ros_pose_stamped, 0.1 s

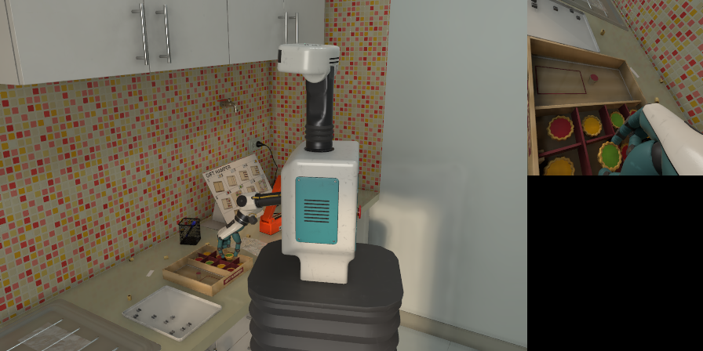R 379 -535 46, 0 0 -100, 92 39 0, 19, tips 15 22 124, 15 70 126, 6 43 68, -9 41 61, -21 40 55. Base. Camera -94 1020 860, 20 -94 -29, -98 -20 -2
pose: {position: {x: 0.3790, y: -0.5354, z: 0.0464}, orientation: {x: -0.550, y: -0.835, z: 0.000, w: 0.001}}
gripper: {position: 0.0194}
thumb: {thumb_x: 0.0152, thumb_y: 0.0221, thumb_z: 0.1240}
index: {index_x: 0.0147, index_y: 0.0695, index_z: 0.1255}
middle: {middle_x: 0.0064, middle_y: 0.0434, middle_z: 0.0676}
ring: {ring_x: -0.0095, ring_y: 0.0411, ring_z: 0.0606}
little: {little_x: -0.0214, little_y: 0.0400, little_z: 0.0551}
base: {forward: 0.0000, left: 0.0000, turn_left: 0.000}

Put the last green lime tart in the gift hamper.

pose: {position: {x: 0.3782, y: -0.5350, z: 0.0376}, orientation: {x: -0.550, y: -0.835, z: 0.001, w: 0.001}}
gripper: {position: 0.0045}
thumb: {thumb_x: 0.0153, thumb_y: 0.0273, thumb_z: 0.1234}
index: {index_x: 0.0153, index_y: 0.0646, index_z: 0.1238}
middle: {middle_x: 0.0063, middle_y: 0.0434, middle_z: 0.0684}
ring: {ring_x: -0.0095, ring_y: 0.0412, ring_z: 0.0603}
little: {little_x: -0.0212, little_y: 0.0400, little_z: 0.0552}
base: {forward: 0.0000, left: 0.0001, turn_left: 0.000}
